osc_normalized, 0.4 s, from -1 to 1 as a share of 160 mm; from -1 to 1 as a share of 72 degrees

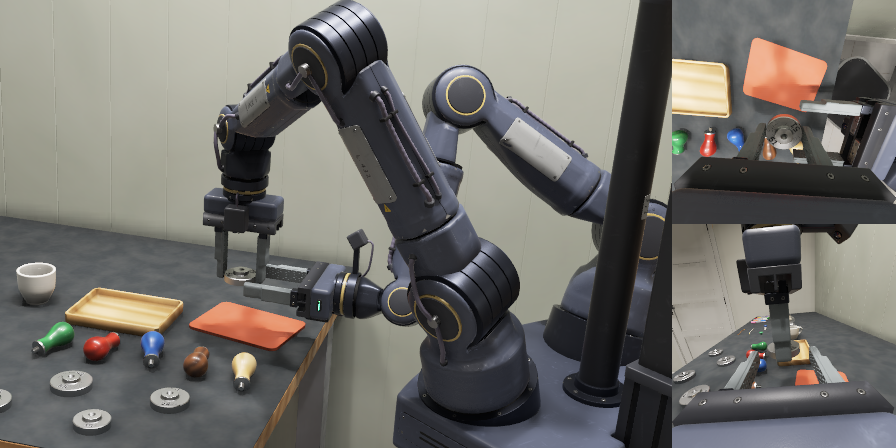R 422 235 114, 83 56 0, 56 -83 0, 70. L 447 252 124, 0 0 -100, -82 -57 0, 50. Camera -639 1106 684, 68 -66 -33, -68 -73 7

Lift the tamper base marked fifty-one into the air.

[0.129, 0.090, 0.001, 0.000, 0.000, 0.000, -0.27, -0.003, 0.002, -0.001, 0.000, 0.000, 0.000, 0.24]
